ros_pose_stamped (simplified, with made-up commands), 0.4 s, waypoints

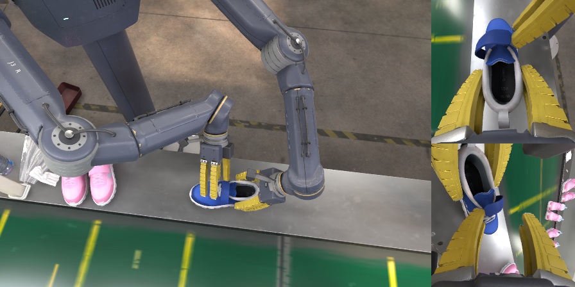R 596 104 120, 57 -30 -76, 44 -67 59, 71. L 633 173 52, -34 -55 -77, -85 52 0, 67. Camera 800 -1 952, -36 19 -91, 46 89 0
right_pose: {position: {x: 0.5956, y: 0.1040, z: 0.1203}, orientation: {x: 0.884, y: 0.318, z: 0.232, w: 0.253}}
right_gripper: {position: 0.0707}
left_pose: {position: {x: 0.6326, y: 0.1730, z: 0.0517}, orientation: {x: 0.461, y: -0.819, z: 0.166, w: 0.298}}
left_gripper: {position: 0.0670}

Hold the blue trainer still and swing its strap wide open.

right_pose: {position: {x: 0.6338, y: 0.0811, z: 0.1357}, orientation: {x: 0.885, y: 0.318, z: 0.232, w: 0.247}}
right_gripper: {position: 0.0701}
left_pose: {position: {x: 0.6325, y: 0.1729, z: 0.0526}, orientation: {x: 0.456, y: -0.822, z: 0.169, w: 0.297}}
left_gripper: {position: 0.0462}
